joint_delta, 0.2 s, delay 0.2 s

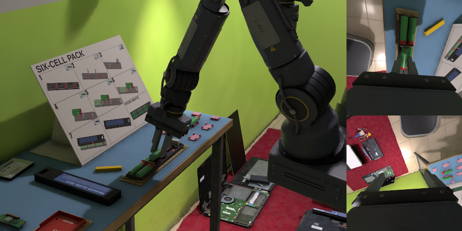R joints -7 9 5 105 -21 72 20, 393 -210 245, 0 0 -100, 0 100 0, 110. L joints 6 23 -19 124 -54 15 -49, 394 358 46, 25 14 -96, 93 24 28, 17. Torso joints 498. Base. Camera -486 1208 637, 65 -67 -37, -72 -70 0

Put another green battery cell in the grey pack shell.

L494522481499482475516483 B500500500
